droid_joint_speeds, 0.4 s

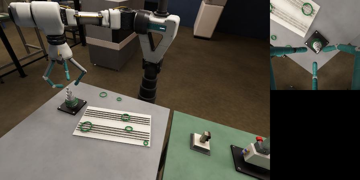R joints 94 54 -77 95 -89 103 -66, 539 -248 126, 0 0 -100, 29 -96 0, 52, tips 0 -33 176, 28 16 176, -28 16 177. Torso joints 298. Camera 888 196 530, -73 -26 -63, -39 92 8

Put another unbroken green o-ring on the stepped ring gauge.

[-0.10, 0.02, 0.02, 0.60, 0.05, -0.07, 0.61, 0.73, 0.000, 0.000, -0.001, 0.000, 0.000, -0.001, 0.002, 0.001, -0.001, 0.000]
